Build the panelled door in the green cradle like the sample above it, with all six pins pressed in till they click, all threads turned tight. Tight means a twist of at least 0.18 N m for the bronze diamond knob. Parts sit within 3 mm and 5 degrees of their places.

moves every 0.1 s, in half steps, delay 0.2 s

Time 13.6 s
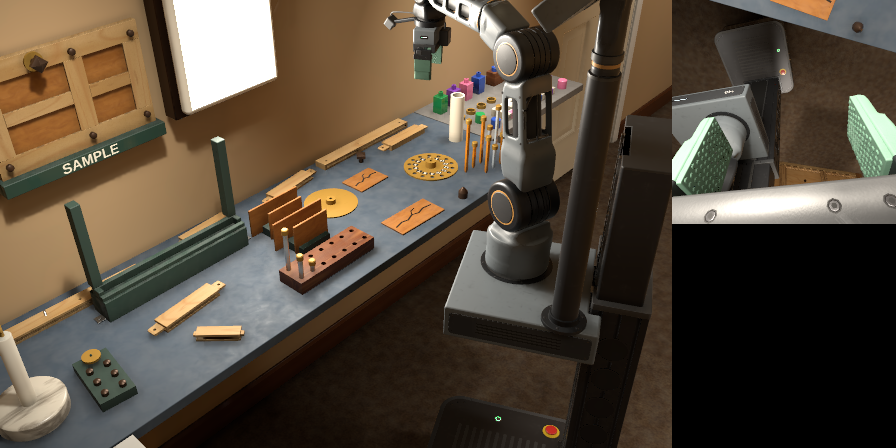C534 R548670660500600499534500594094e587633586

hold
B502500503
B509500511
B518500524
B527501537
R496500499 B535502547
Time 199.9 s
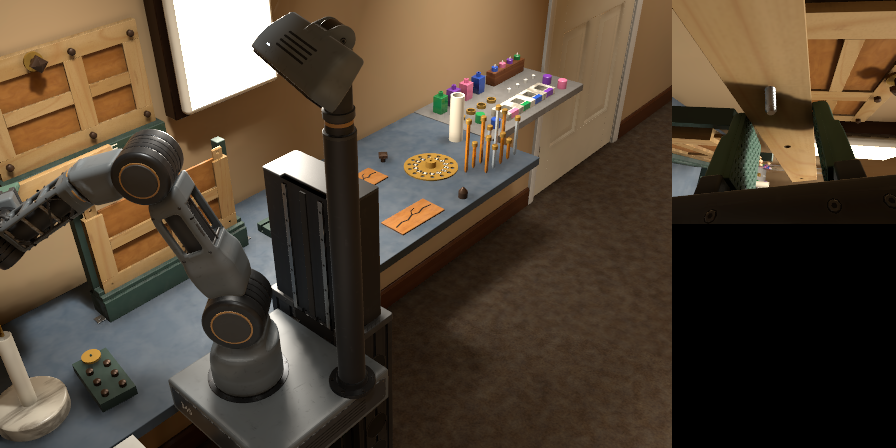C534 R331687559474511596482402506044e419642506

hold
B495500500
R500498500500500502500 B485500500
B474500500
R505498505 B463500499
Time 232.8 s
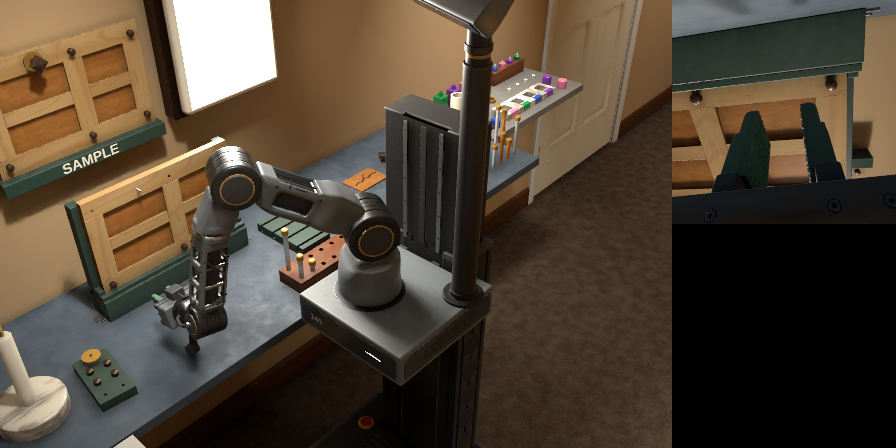C534 R387767570436530571427506432028e446672544

R470498398482504485500
R467496397483504487500
R467498397483506487500
R465496397481506490500
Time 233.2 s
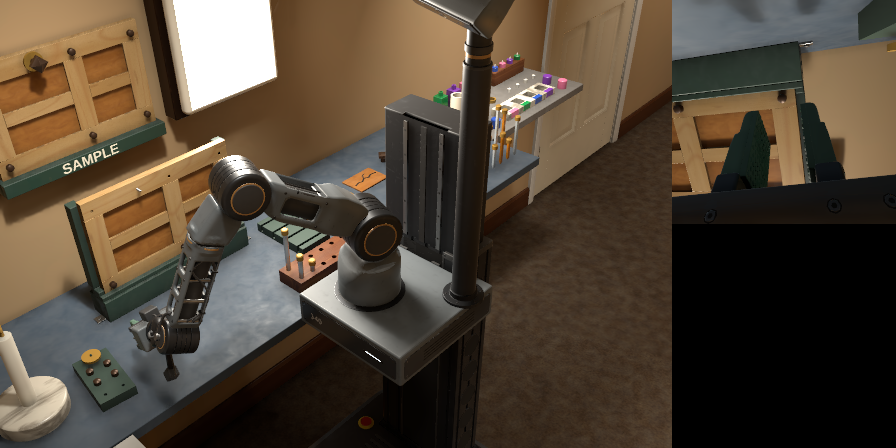C534 R380766547442545568425505434028e450673534

R464496399482504492500
R460498400484502493500
R460506409486502493500
R466516438490502494500
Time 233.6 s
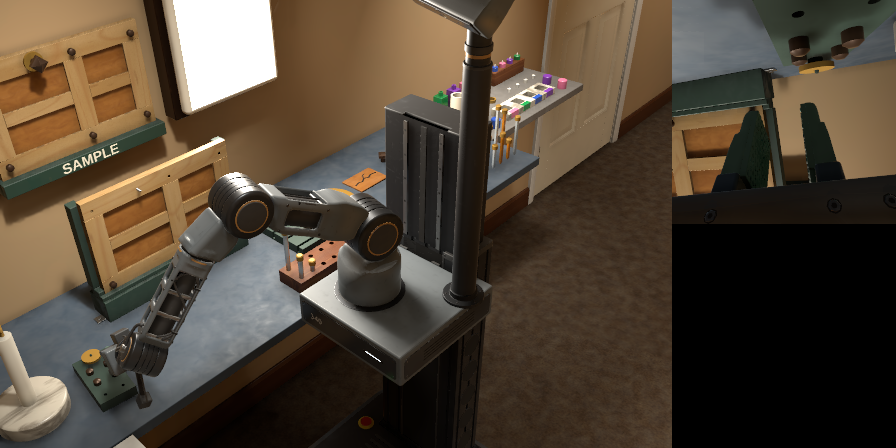C534 R373766528448556565423502436028e450677529

R477522470493502497500
R488516492
hold
hold
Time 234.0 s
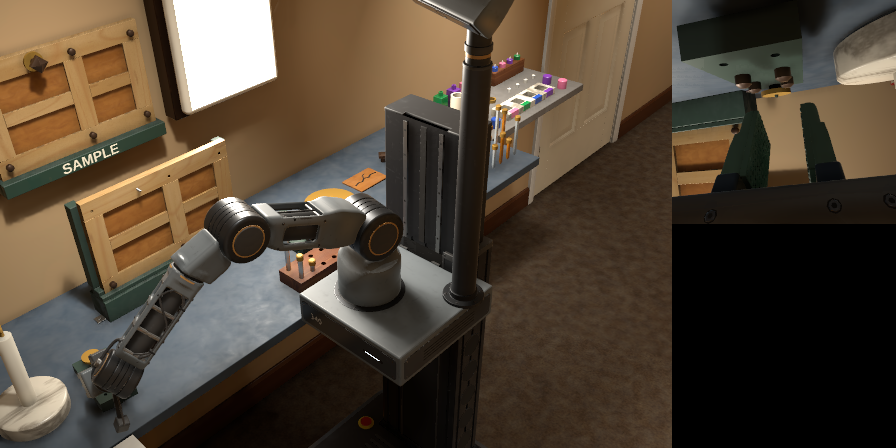C534 R367769516451562562422501437028e447687524

hold
R492508510
R485518518
R482522522
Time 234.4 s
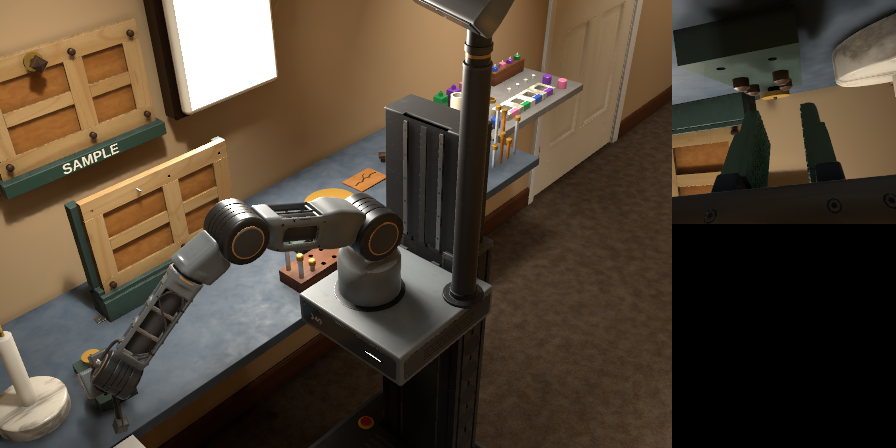C534 R366770517451562562422501437028e447688524

R484520520
R486518519
R484518520
R484518520
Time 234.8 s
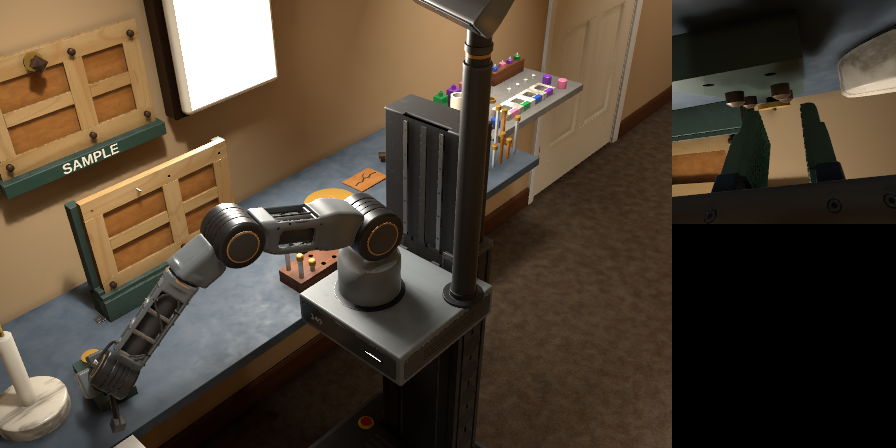C534 R363774521451562562422501437028e444691526

R485518518
R492512510
hold
hold
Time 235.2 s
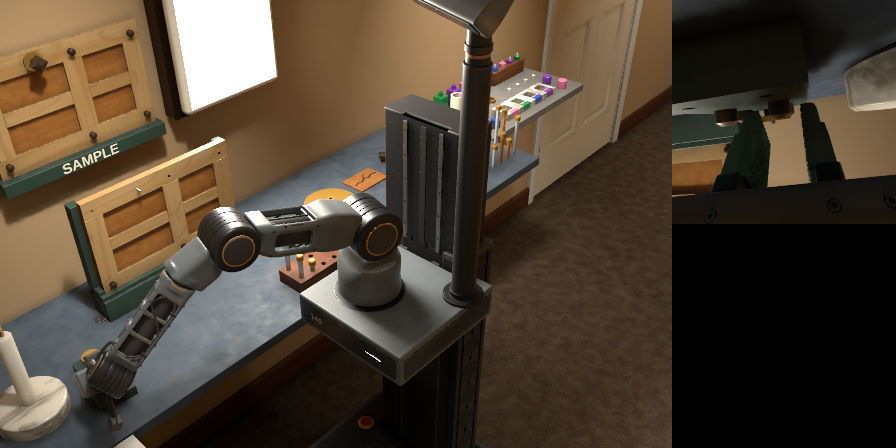C534 R360778525451562562422501437028e443694527

R500498500500500500472
hold
hold
hold
hold
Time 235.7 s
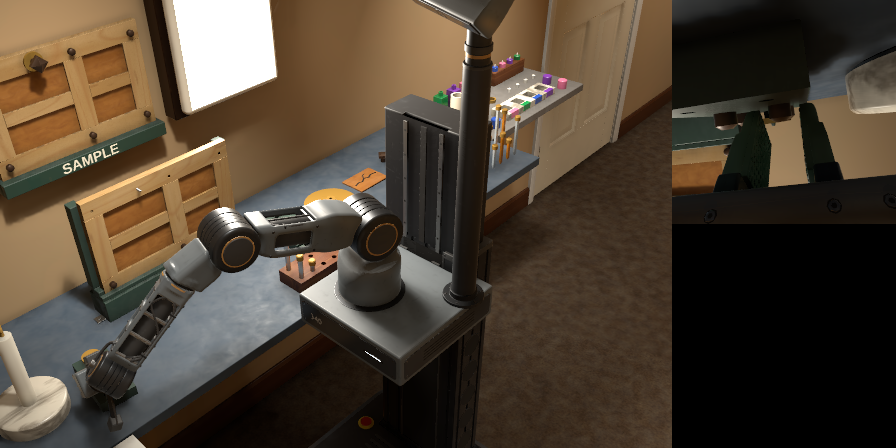C534 R360778525451562562422501437017e442694527

hold
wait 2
R500484500
R500464502
R501442506497506505500
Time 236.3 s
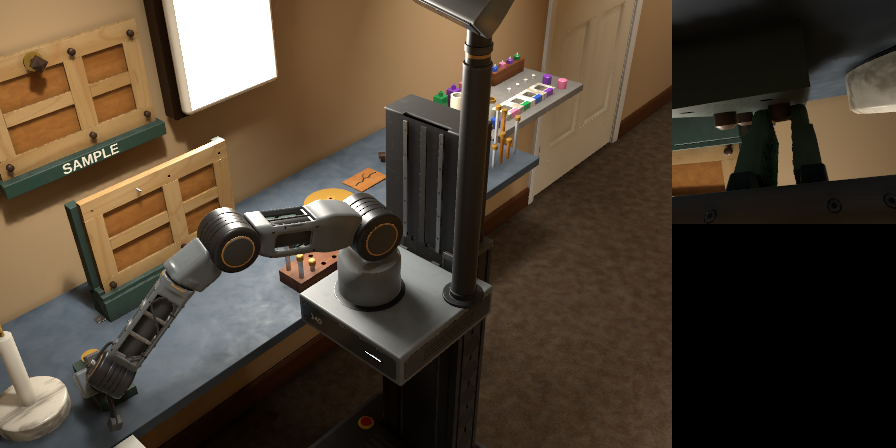C534 R360778525451562562422501437014e443694528

R503428516494514511500
R509424539491522516500
R514432563490528521500
R519448578489530523500
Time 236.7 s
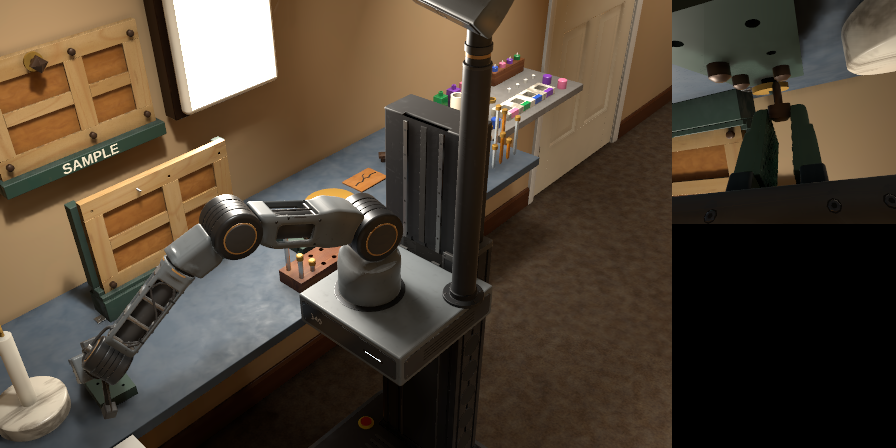C534 R361765527451561563418494442014e445683530

R523466579489528523500
R527480578489528523500
R528488574489528525500
R528492572489528525500
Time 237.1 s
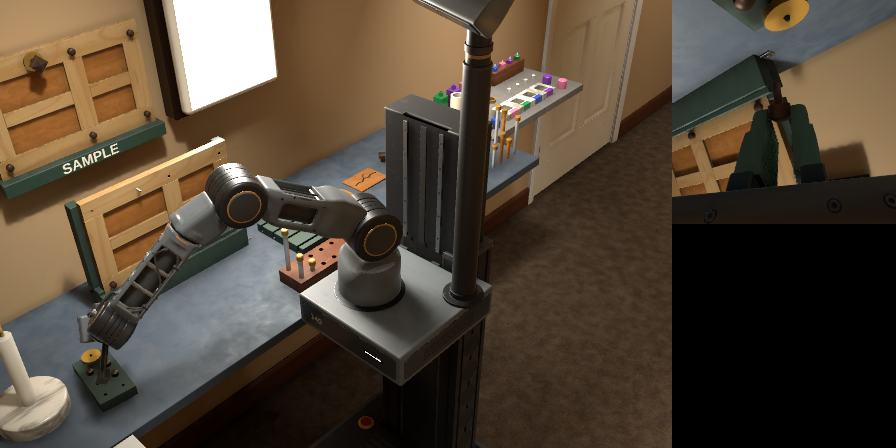C534 R365755543455558568411476462014e448672538

R529496569487528525500
R529498567487526525500
R530500563487526525500
R530502561485526526500
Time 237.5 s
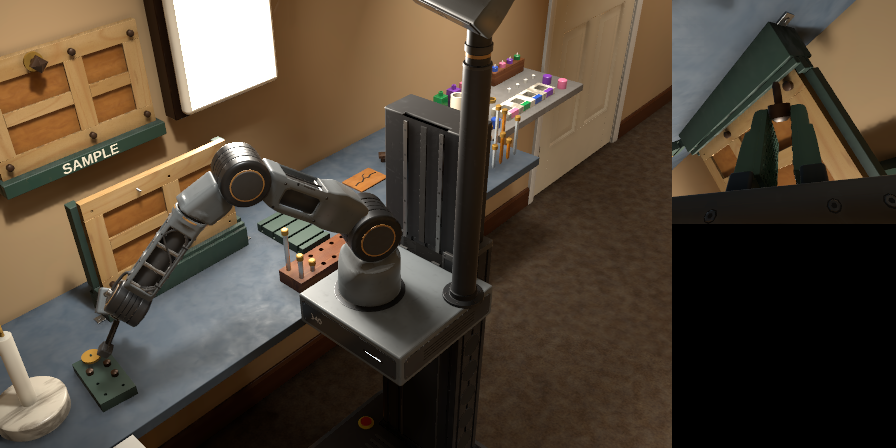C534 R370753557458557571411458481014e450667543

R529504559485526526500
R529504557485526526500
R531504557487526525500
R532504554485526526500
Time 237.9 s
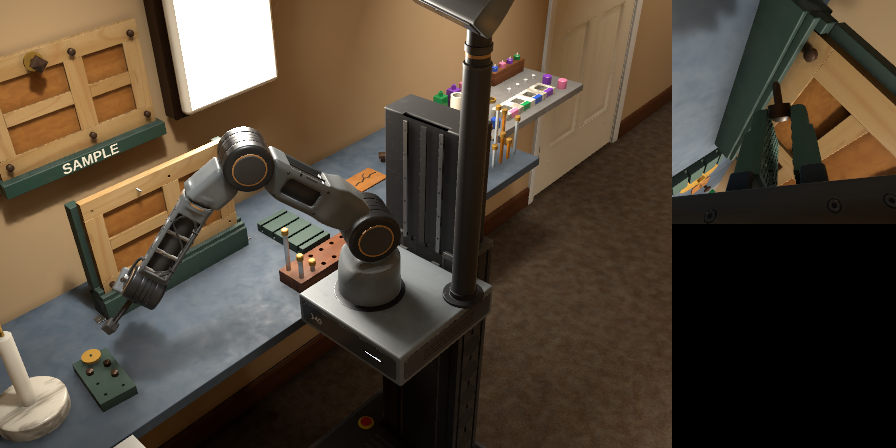C534 R377754570461556573419441502014e452663549

R532504552485524526500
R530504551485524526500
R530506551485526526500
R531506548485526526500
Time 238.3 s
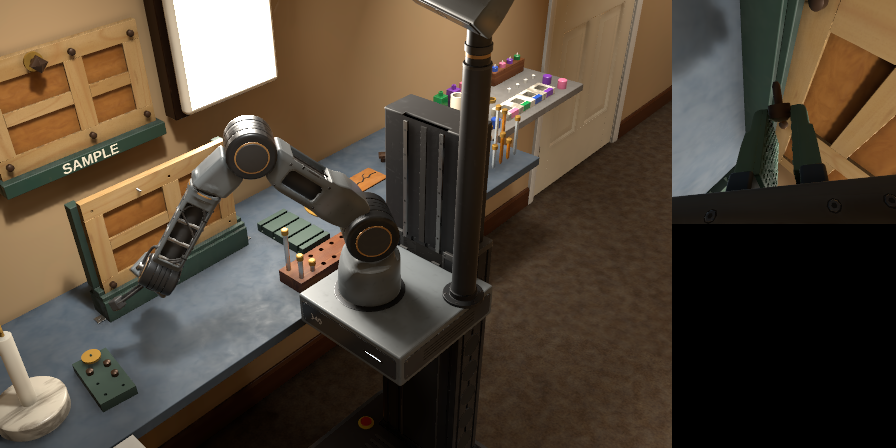C534 R384755583464557574437427525014e454659556

R531508548485524526500
R531508548483524526500
R531506548483526526500
R533506546483526524500
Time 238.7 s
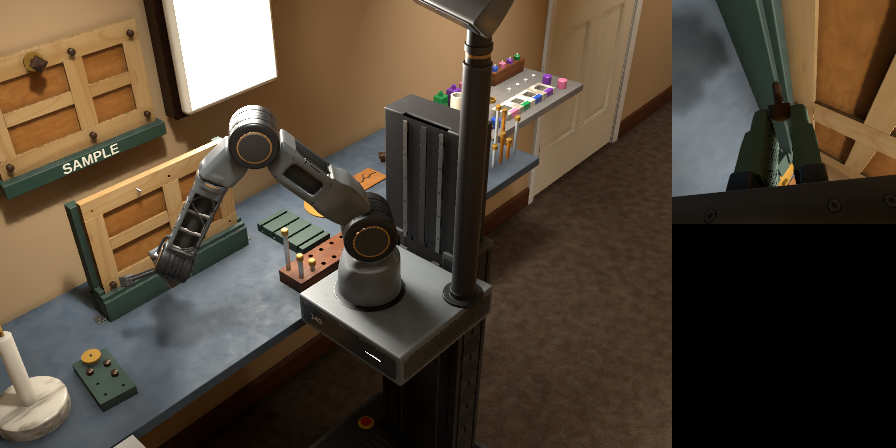C534 R390756592466558574455421541014e455657560

R533506546483524524500
R533508546483524524500
R533508546483526524500
R530508545483526524500
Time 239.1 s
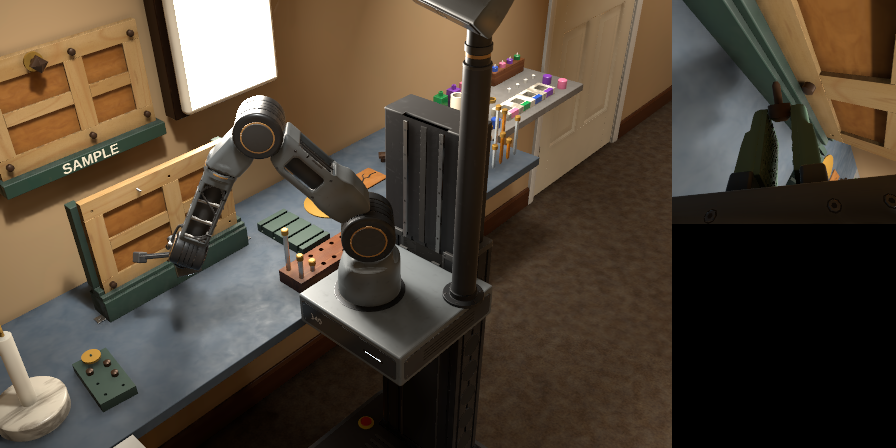C534 R398758603468562572482421559014e459654567

R532508544483524524500
R535508546483524524500
R535508546483526524500
R535510546482526522500
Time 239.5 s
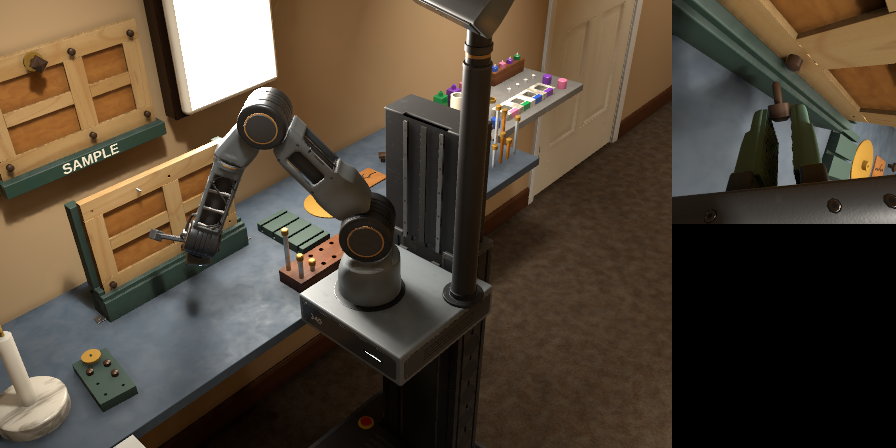C534 R405760613470565570508429570014e461653573

R535510548482526522500
R537510547482526522500
R537510547480524523500
R539510549480524523500
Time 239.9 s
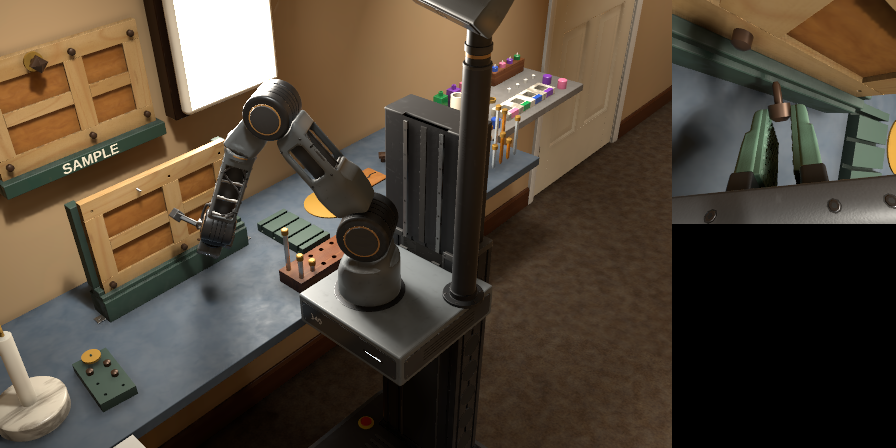C534 R411761622471569567530440574014e464652578

R540512553482526522500
R541512557482526522500
R539514555482524520500
R530512545485518516500
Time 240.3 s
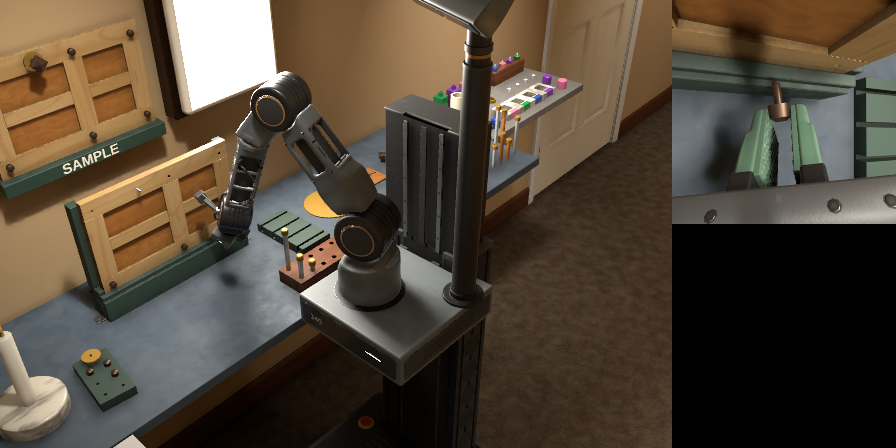C534 R420764632471573562553458574014e468651585

R517510531490512510500
R508506517
hold
R500500500500502500500
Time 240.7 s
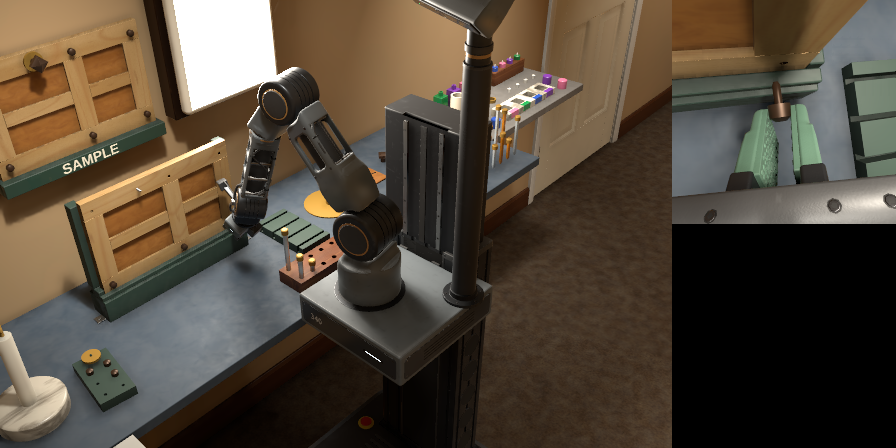C534 R426766642471576558567473569014e470652592

hold
R500498500500500500500
hold
R500500500
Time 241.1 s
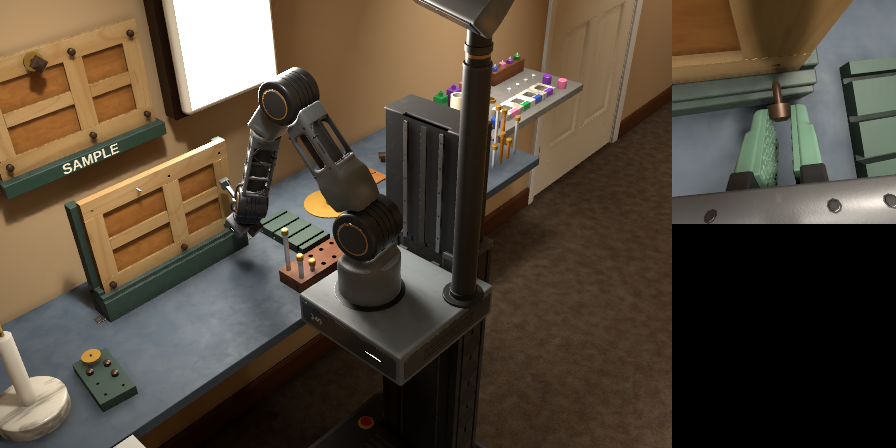C534 R426767643471576558568474568014e471652592

R498502502
R494508510
R491514516
R487510517
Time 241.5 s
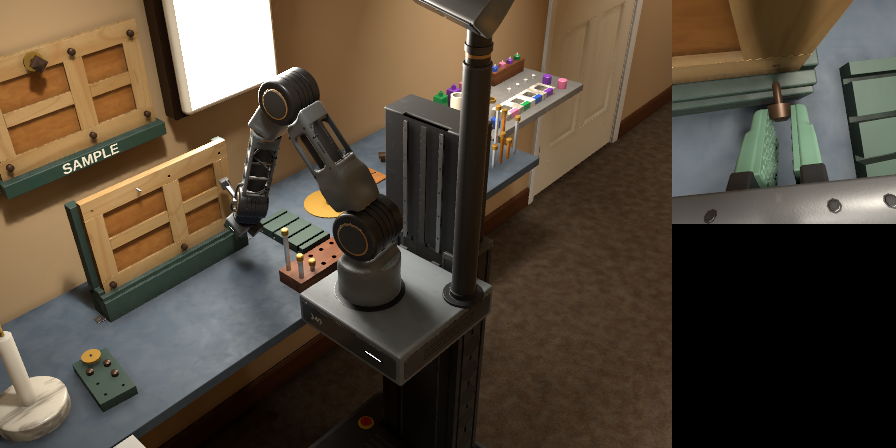C534 R426767643471576558568474568014e470653593

R487504515
R492500508
hold
hold
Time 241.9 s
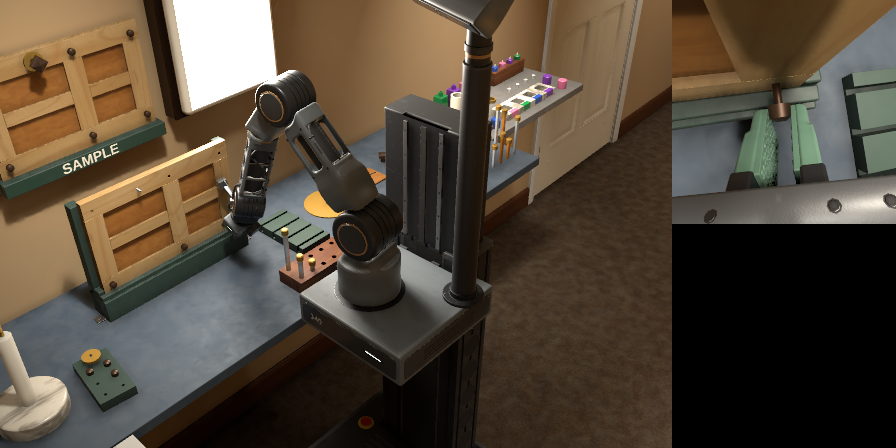C534 R424769646471576558568474568014e468655595

R493498506
R486498513
R481502518
R480504521
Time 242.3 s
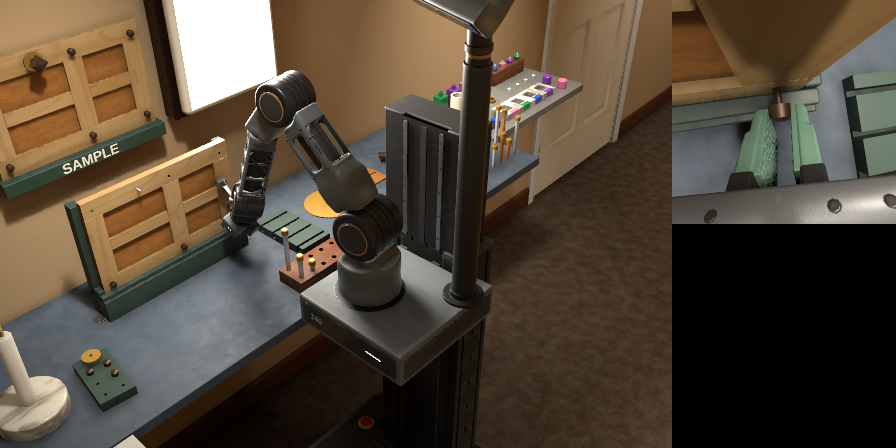C534 R423769647471576558568474568014e468655595

R483502518
hold
R486502513
hold
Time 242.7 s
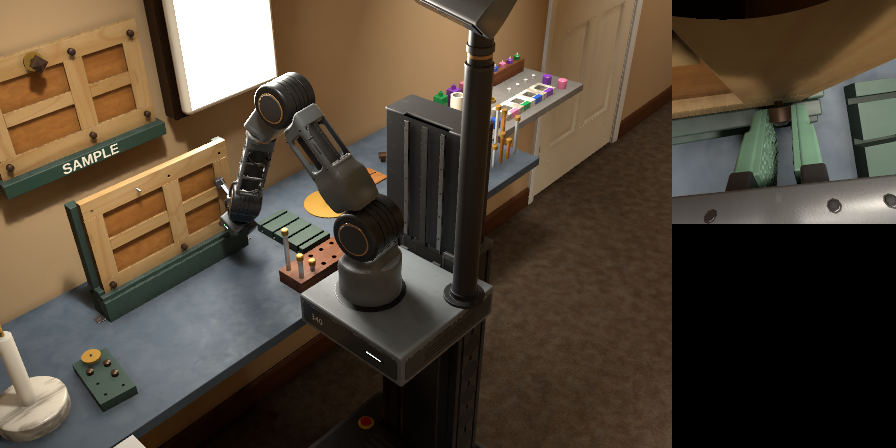C534 R422769648471577558568474568015e467656596

hold
R493498508
R496496501502498502511
R498496500
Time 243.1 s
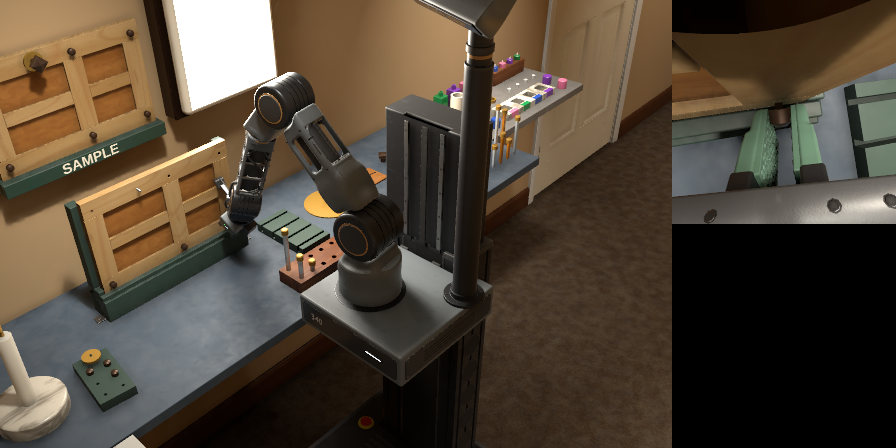C534 R422769648471576558568474568014e467656596

R498496500500500500500
hold
hold
hold
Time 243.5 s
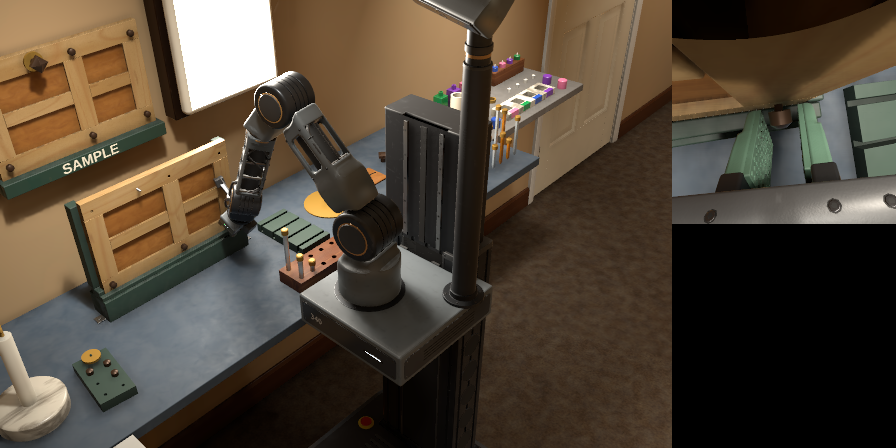C534 R421769648471576558568474569025e468655596

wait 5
R500502498
hold
hold
hold
R512500489
R524498476500500502500
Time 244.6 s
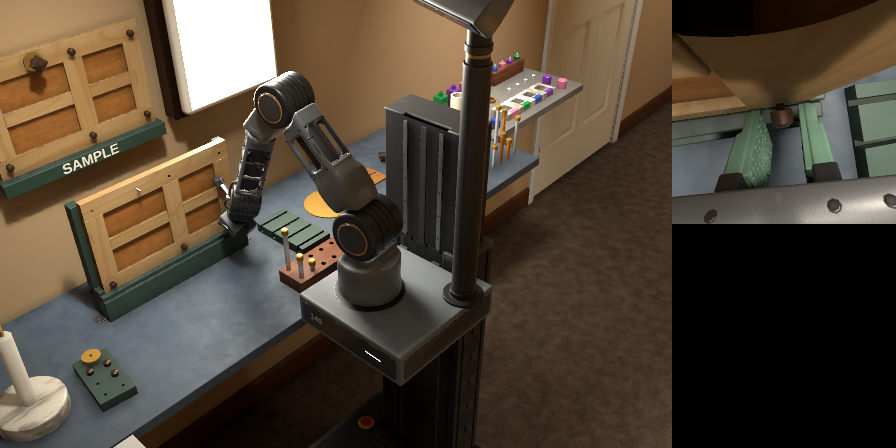C534 R421769648471576558568474569025e468656596

R527480463504508509500
R523462456505516515500
R518446449502524518500
R517440445498530517500
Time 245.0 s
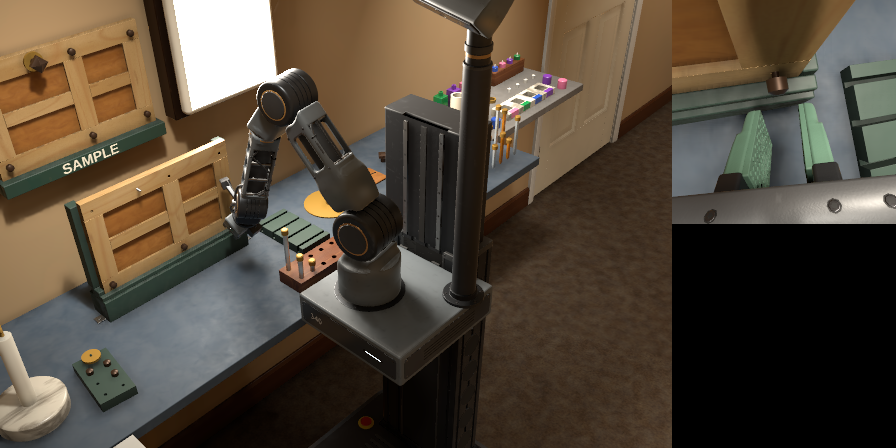C534 R426765641470573561573477564025e471651591

R517440445490532512500
R516442443483532508500
R514450444476526501500
R511456446471518496500
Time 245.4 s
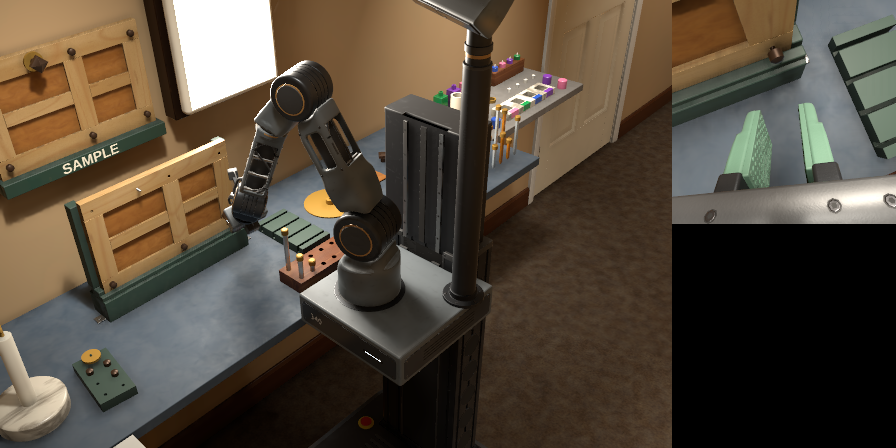C534 R430754631476573564586486549025e478645581

R508462451466512495500
R508464453462506496500
R507468456462500496500
R505470458460496496500
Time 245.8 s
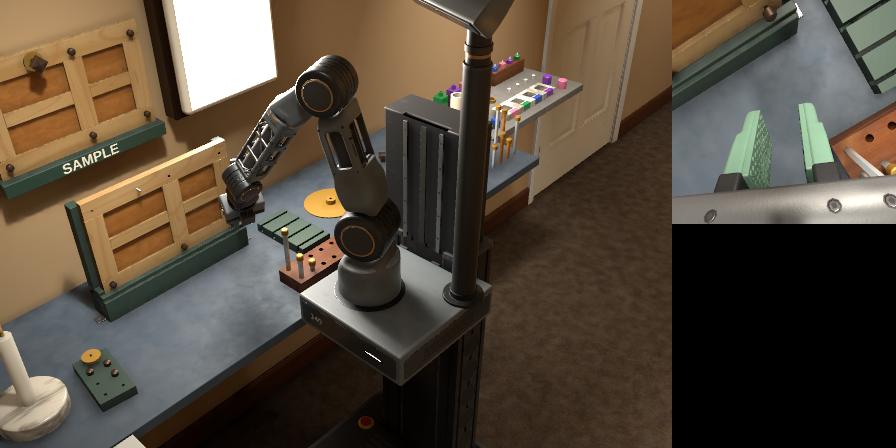C534 R433744618485588546592495539025e494639571

R504472460460492496500
R504472460461490498500
R504474460463488500500
R502476461464486502500
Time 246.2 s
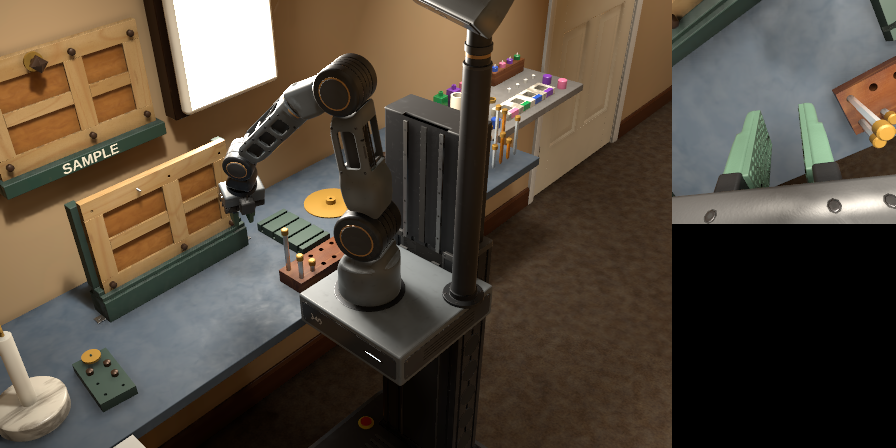C534 R434738609486597519590504543025e501637569

R502480461464484504500
R504484460464484506500
R501502477466484505500
R500522498467484507500
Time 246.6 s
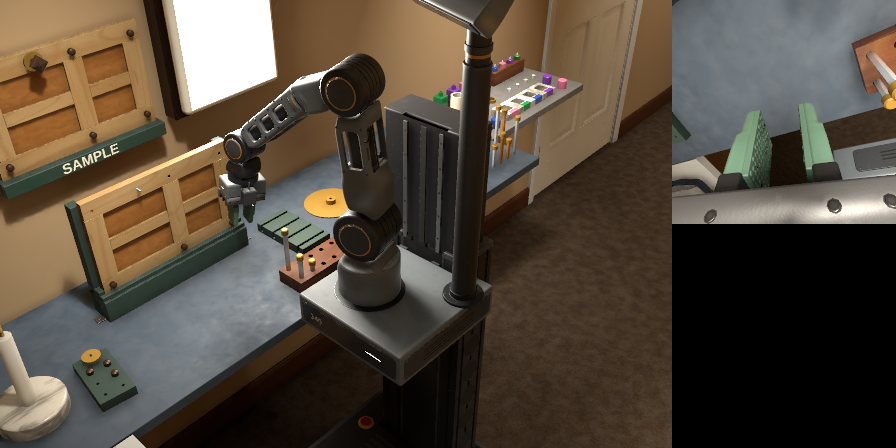C534 R435733601483598491585519550025e503637568

R497532513465484510500
R496530519468484513500
R494528522470486515500
R495528524471486517500
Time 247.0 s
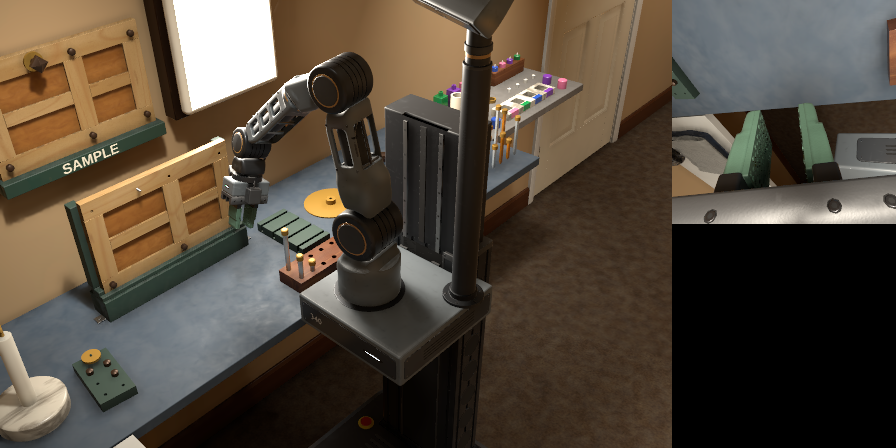C534 R434738602479591465577538552025e495639576

R496530528469488519500
R494530530470490521500
R493532532472492522500
R492534537475494526500
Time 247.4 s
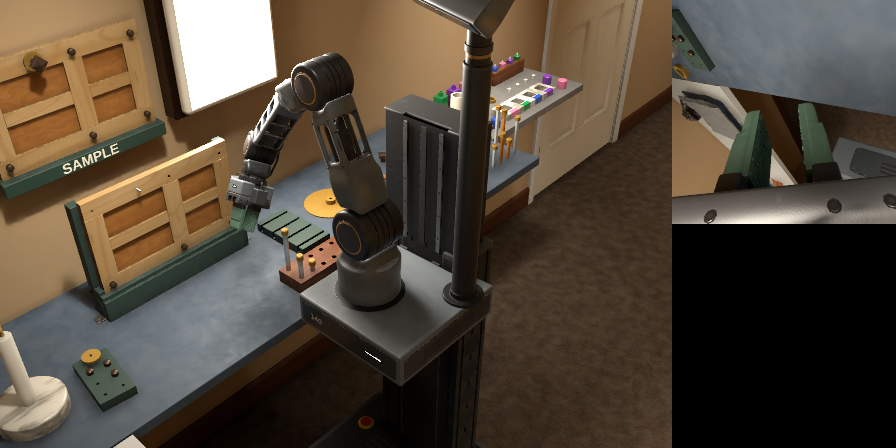C534 R433745608471578444566559547025e486645591

R491538545480498529500
R491540551483502532500
R488544560489508533500
R487550570497512533500
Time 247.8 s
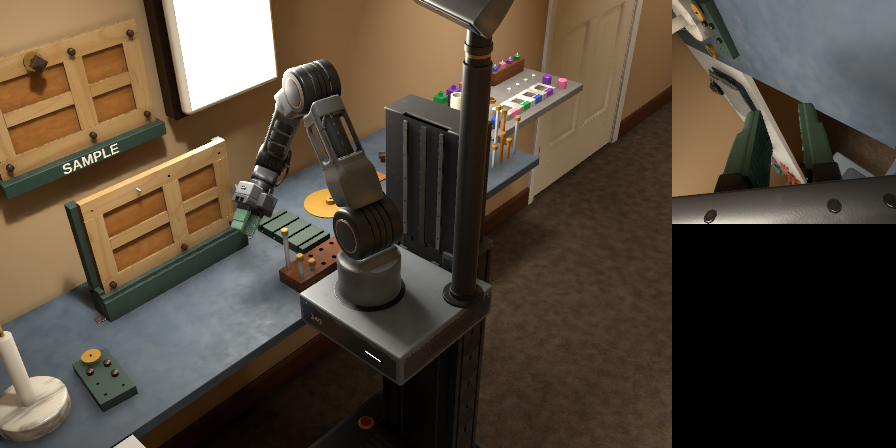C534 R432751615459562433552576539025e482652603

R486554579506512527500
R485554581508512519500
R484542567506508509500
R487526546
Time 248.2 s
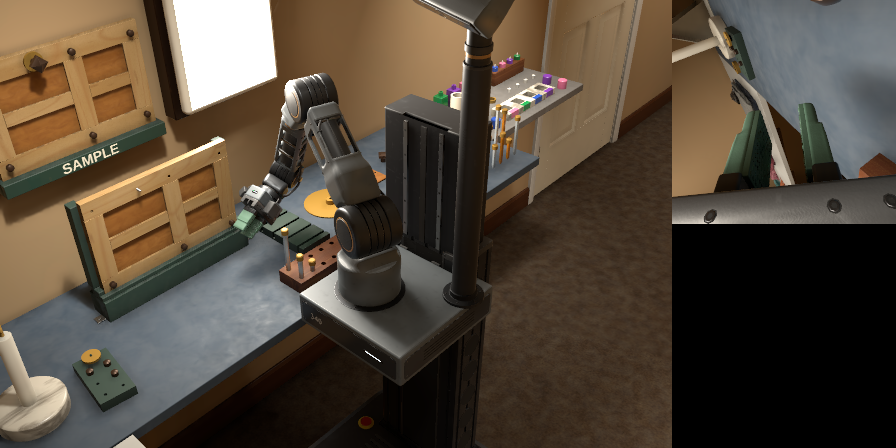C534 R428764633440549437536587534025e480669622

R493510524
hold
hold
R500500498
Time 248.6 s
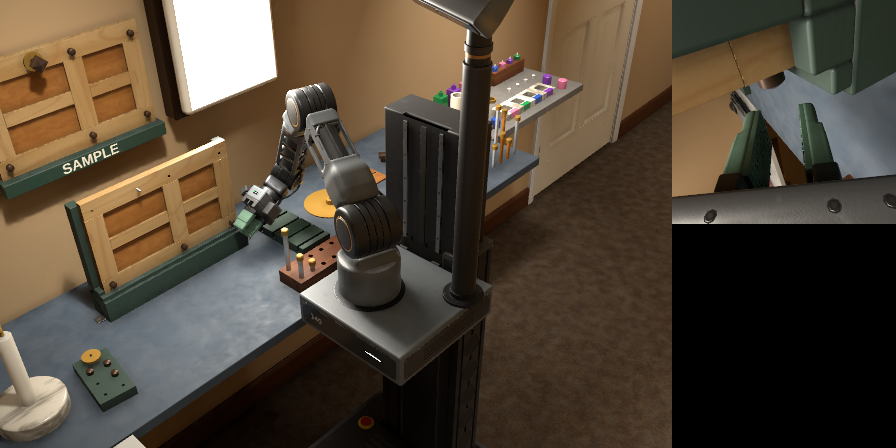C534 R427767640439550438535587535025e479674625

R498500500
R495500503
R493498506
R495498505
hold
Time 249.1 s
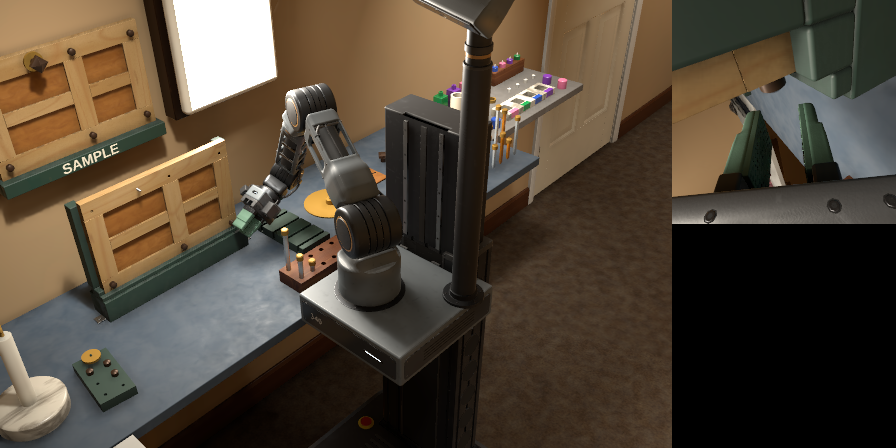C534 R426767640439550438536587535025e479674625

hold
R498500500500500500475
hold
hold
hold
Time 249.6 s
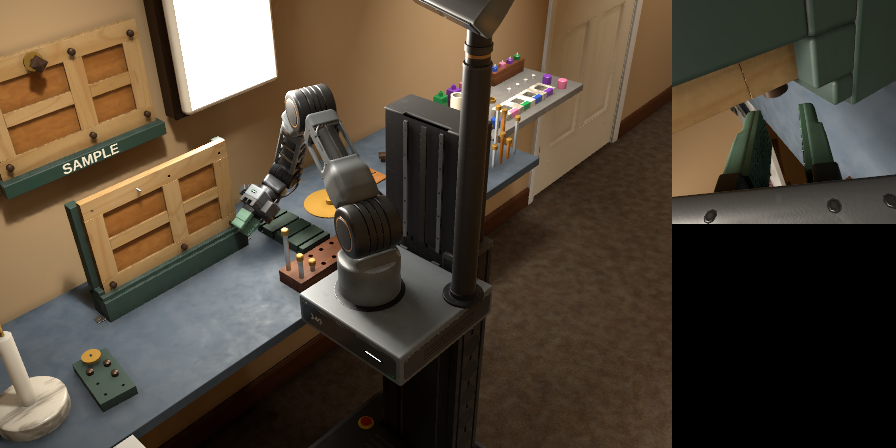C534 R425767641439550438536587535025e479675625

hold
hold
hold
hold
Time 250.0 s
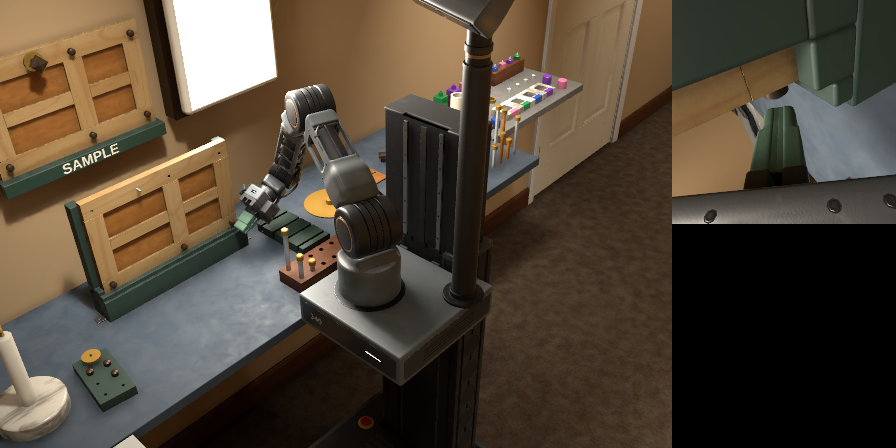C534 R425767641439550438535587535000e479675625

R492500508
R483500516
R478500521
R480500519
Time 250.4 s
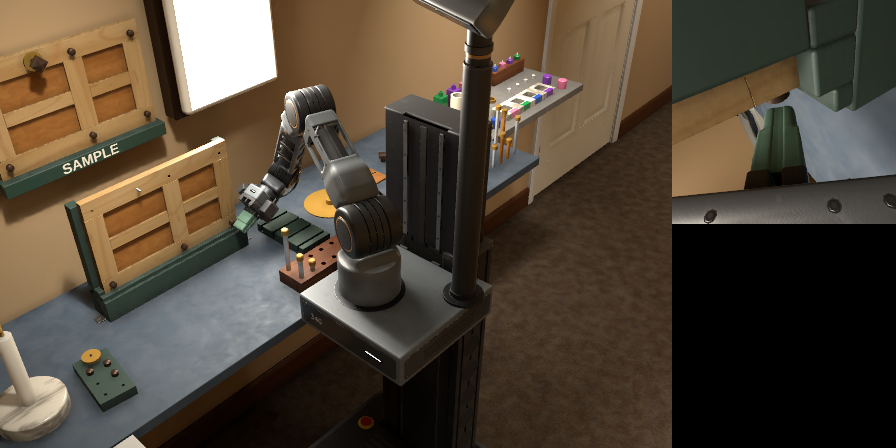C534 R424767642439550438535587535000e478676626

R483500516502502502500
hold
hold
hold
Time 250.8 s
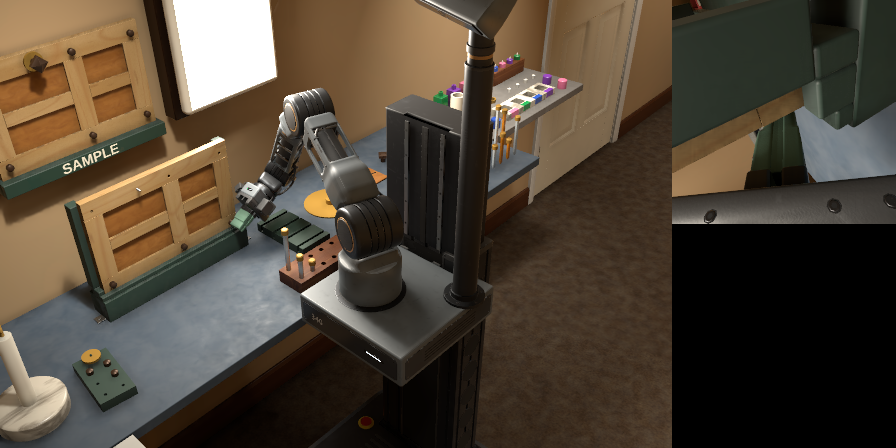C534 R422767644440550437535587535000e477678626

R498502502
R510500488
R524494460497498497500
R532484432494494491528
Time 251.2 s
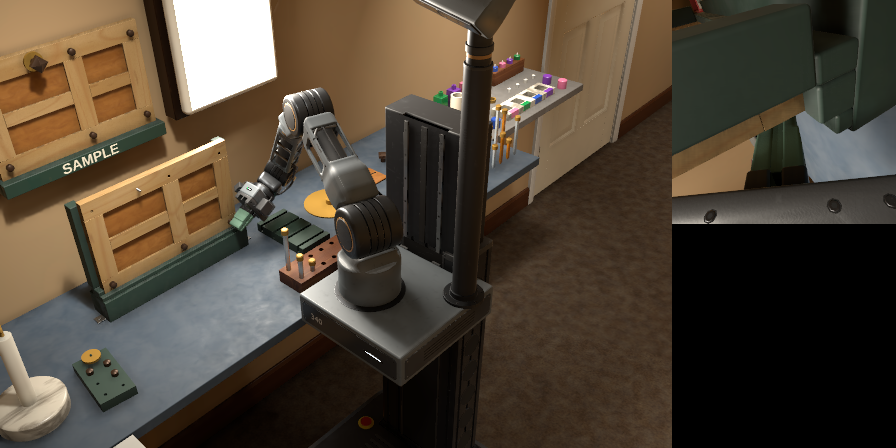C534 R423767643439550438535587535000e478676626

R520476412493490485500
R503470401493486479500
R492470395495484477500
R483472395498484474500
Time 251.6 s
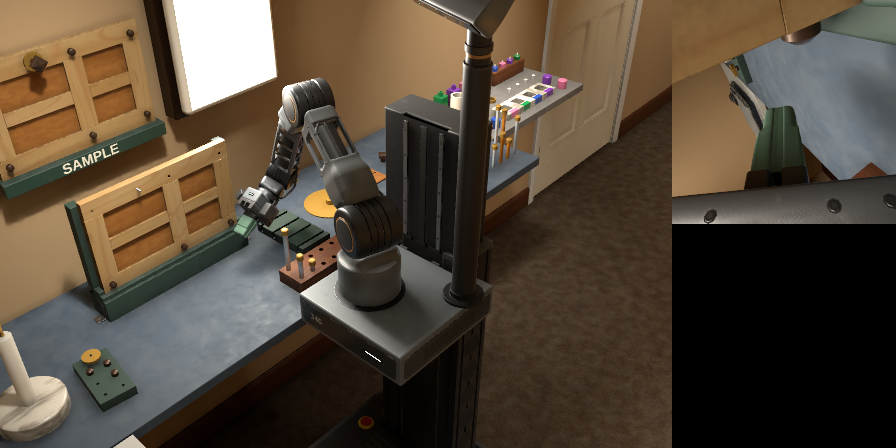C534 R427762626449553432542584534006e477666618

R474478397502484473500
R466486401506486472500
R462494402510488471500
R456500403516490470500
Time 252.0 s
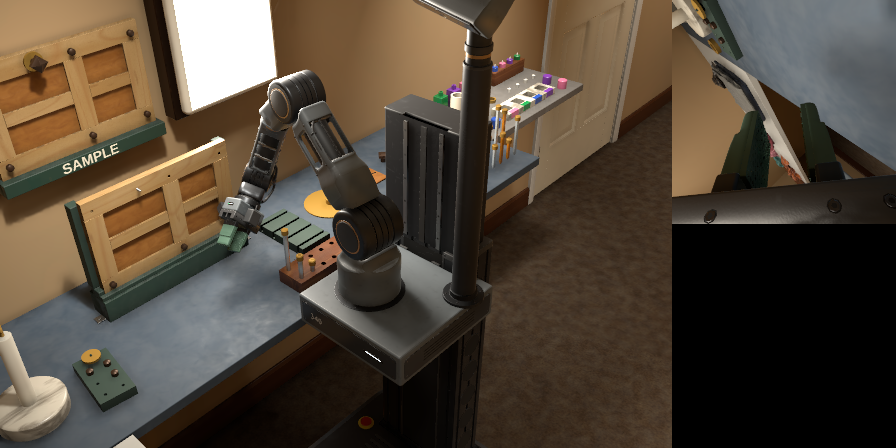C534 R422758607466560428552576539028e473659607

R451504408520494471500
R449508415525496474500
R447512417528498478500
R443512418530500479500
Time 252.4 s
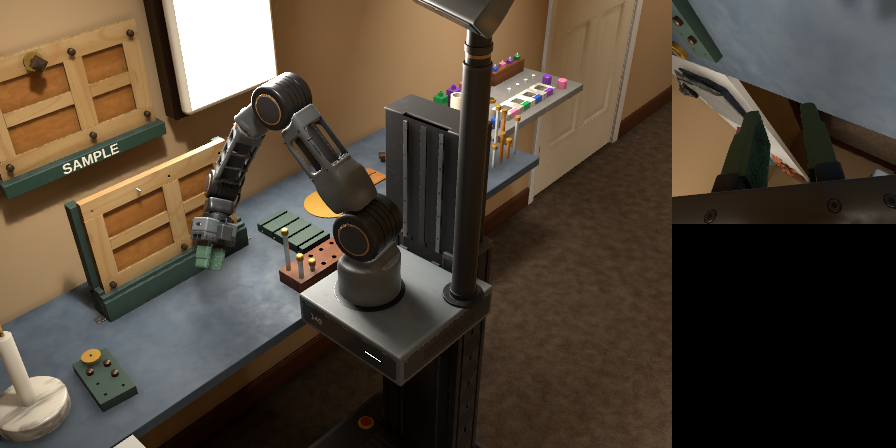C534 R413758586485575435564557551028e467655593

R442512421531504481500
R440514421533506485500
R440512421534506488500
R437510419533506491500
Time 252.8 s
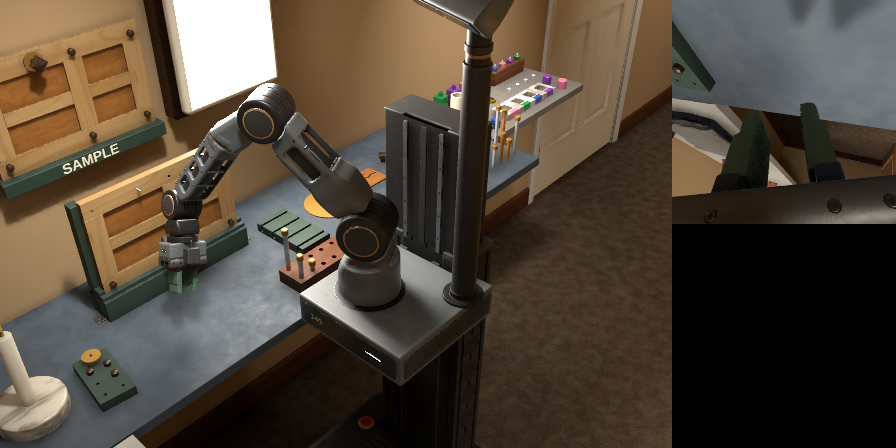C534 R399762567499590457572530563028e458656576

R437508419532506495500
R437506418530506498500
R440502415528506498500
R440502415525506501500
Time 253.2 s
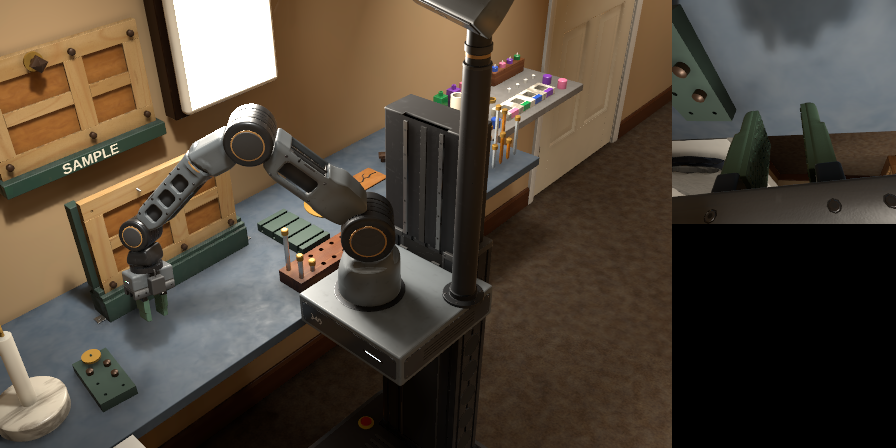C534 R387763552502598478575513565028e453660566

R443506416521506502500
R448510421519504502500
R465518442513502503500
R480524465507502503500
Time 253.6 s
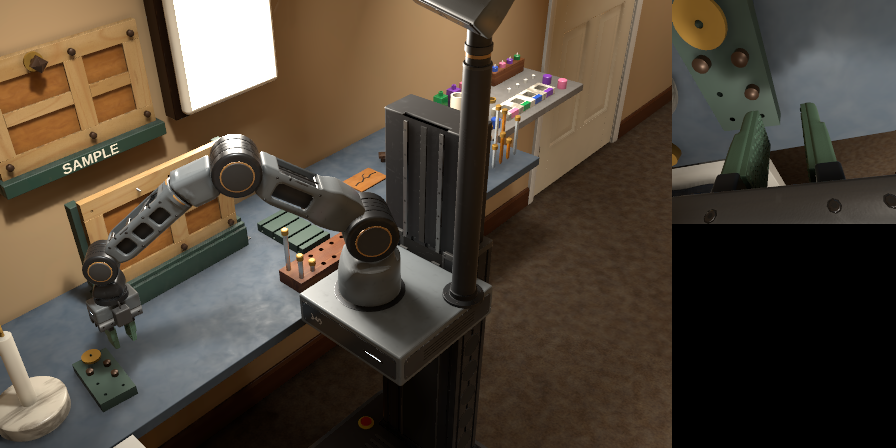C534 R373765532502600498577500563028e444672550

R493516487
R498506498
hold
hold
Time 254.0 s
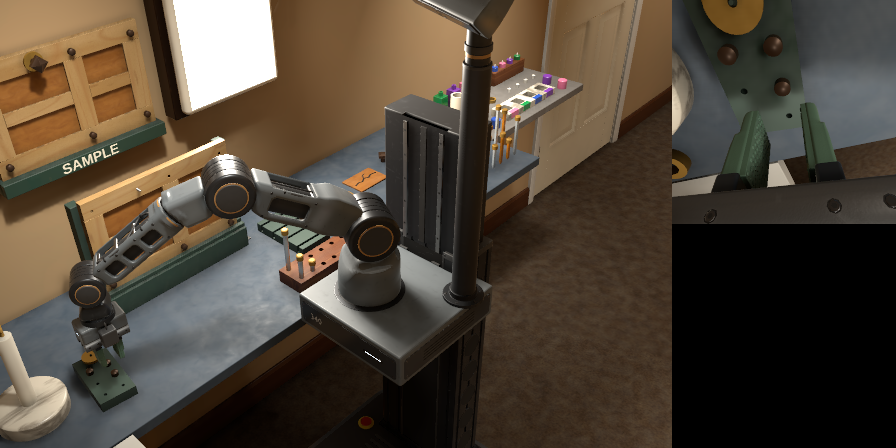C534 R371768528501600501578499563028e442677547

R500500500
R500504500
R500526500
R498548500
R498552500
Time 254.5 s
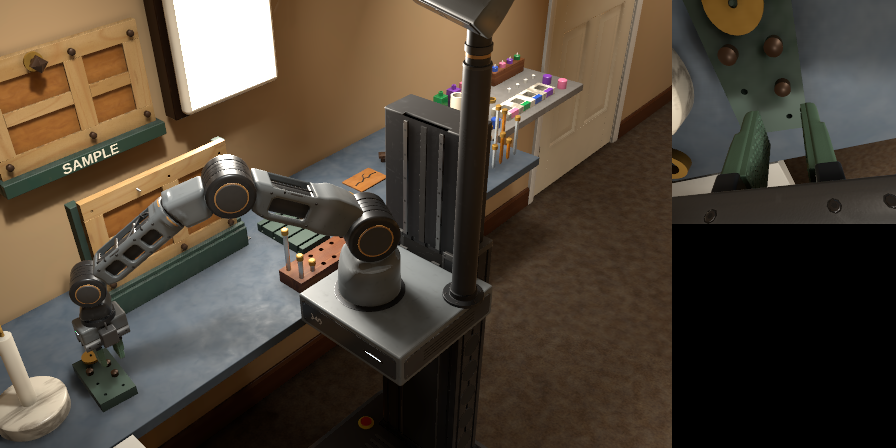C534 R371769528501600501578499563028e441678547

R500540500
R500532500
R500530500
R500518500
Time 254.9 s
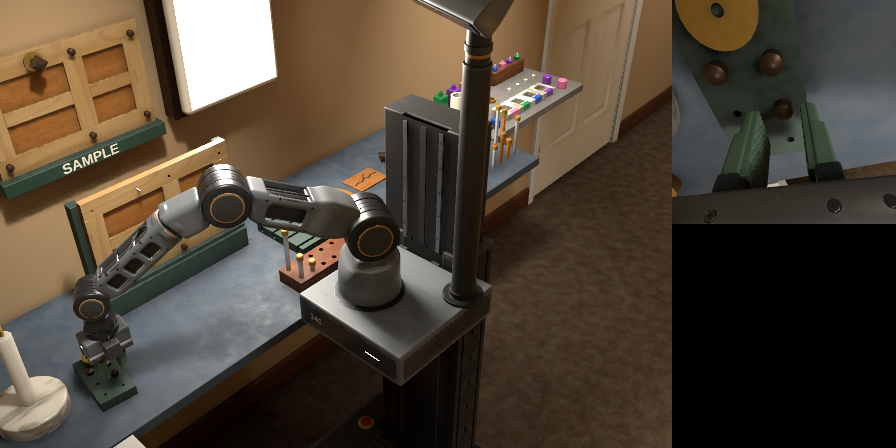C534 R370778528501600501578499563028e439682546

hold
hold
R500500500500500500472
hold
